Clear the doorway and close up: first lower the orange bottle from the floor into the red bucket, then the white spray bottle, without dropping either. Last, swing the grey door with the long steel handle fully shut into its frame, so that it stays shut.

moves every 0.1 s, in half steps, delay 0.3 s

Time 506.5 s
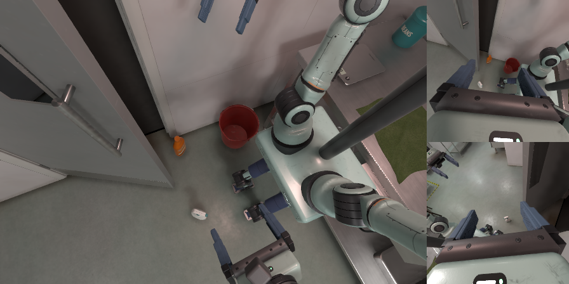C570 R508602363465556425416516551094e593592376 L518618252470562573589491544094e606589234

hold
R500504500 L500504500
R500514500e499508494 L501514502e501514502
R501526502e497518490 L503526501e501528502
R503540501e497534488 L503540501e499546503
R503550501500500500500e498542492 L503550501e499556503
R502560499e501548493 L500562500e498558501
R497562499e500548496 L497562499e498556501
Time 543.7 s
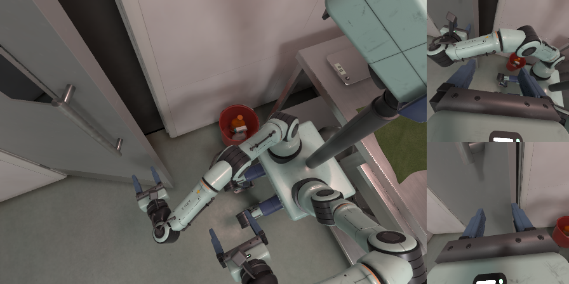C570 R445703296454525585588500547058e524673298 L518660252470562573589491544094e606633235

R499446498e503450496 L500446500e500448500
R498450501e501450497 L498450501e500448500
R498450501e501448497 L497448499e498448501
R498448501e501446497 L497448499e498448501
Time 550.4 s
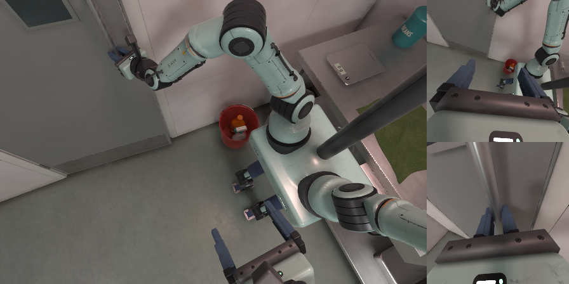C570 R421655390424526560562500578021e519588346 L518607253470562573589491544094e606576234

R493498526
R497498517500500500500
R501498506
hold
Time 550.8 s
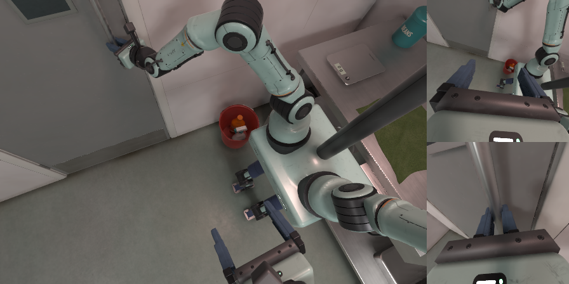C570 R418655399422526557559500581021e518589350 L517607253470562573589491544094e606576234

hold
hold
R501500502500500500500
hold
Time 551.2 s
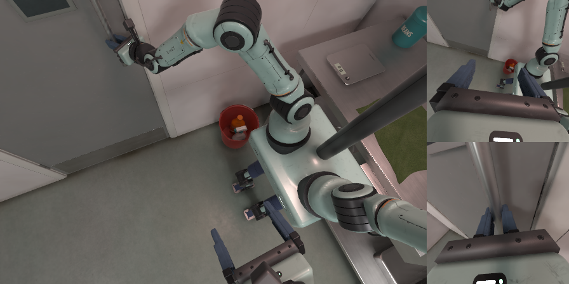C570 R418655401421526556558500581021e517590351 L517607252470562573589491544094e606576234

hold
R502500499
R501500502
hold
hold
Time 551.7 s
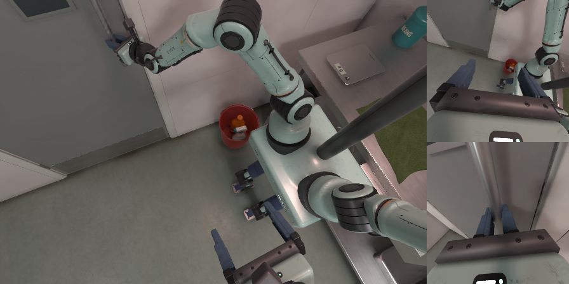C570 R417655401421526556558500582021e517590351 L518607252470562573589491544094e606576234

hold
R501500502500500500533
hold
hold
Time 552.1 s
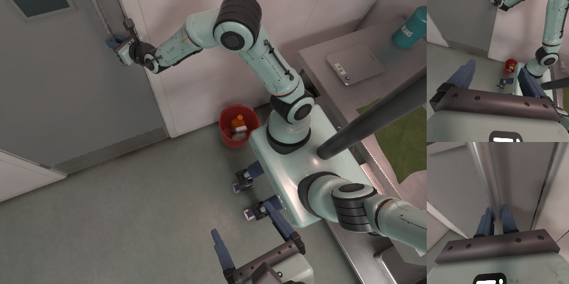C570 R417655401421526556558500582021e517590351 L518607252470562573589491544094e606576234

hold
hold
R510498488500502500500
R527496478
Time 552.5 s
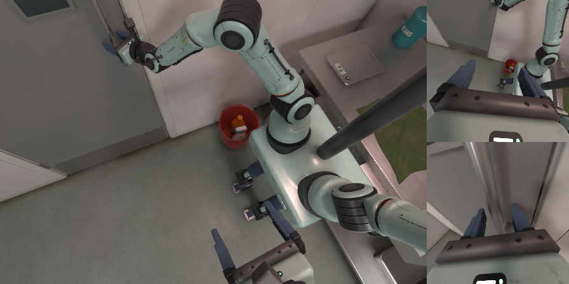C570 R418655402421526556558500582054e517590351 L518607252470562573589491544094e606576234

R549492463500502500503
R568488453500502500517
R583486442
R592484437500500500516
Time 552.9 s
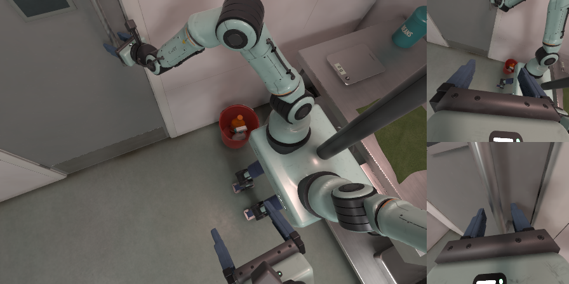C570 R420654399422526556558500581054e518589351 L517607252470562573589491544094e606576234

R595486434
R591486436502500499506
R577488444
R558492458
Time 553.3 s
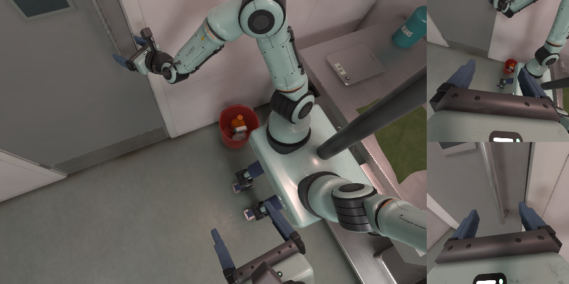C570 R434652389422526557559500581087e529582354 L518607252470562573589491544094e606576234

R535494476
R516498488
hold
hold
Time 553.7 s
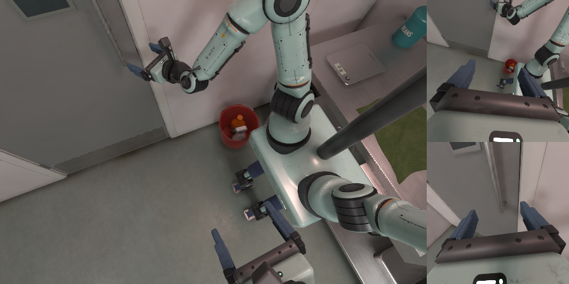C570 R447650380422525557559499581093e539579361 L518607252470562573589491544094e606576234

hold
hold
hold
hold
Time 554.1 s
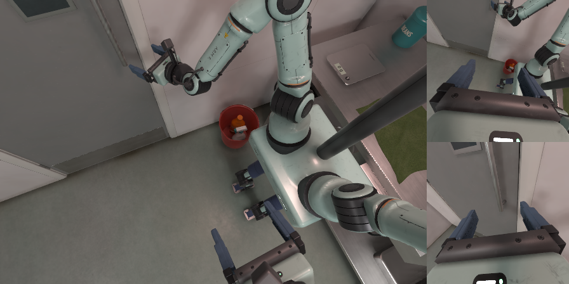C570 R448650379422526557559499581093e541579362 L518607252470562573589491544094e606576234

hold
hold
hold
hold
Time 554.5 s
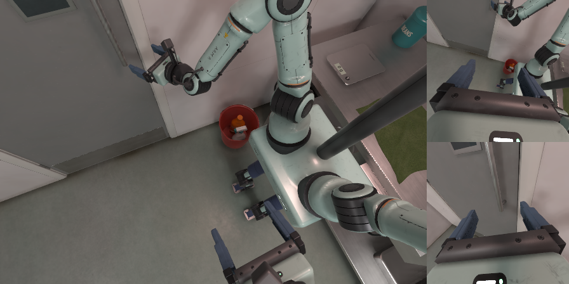C570 R448650379422525557559499581093e541579362 L518607252470562573589491544094e606576234

hold
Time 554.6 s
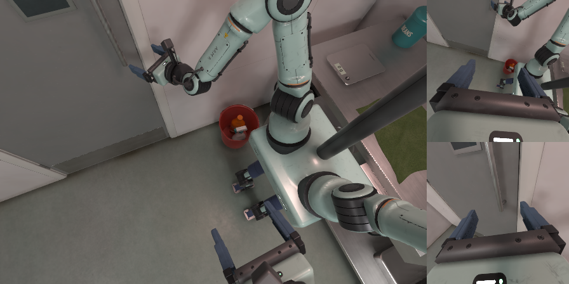C570 R448650379422525557559499581093e541579362 L518607252470562573589491544094e606576234

hold
hold
hold
hold
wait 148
done
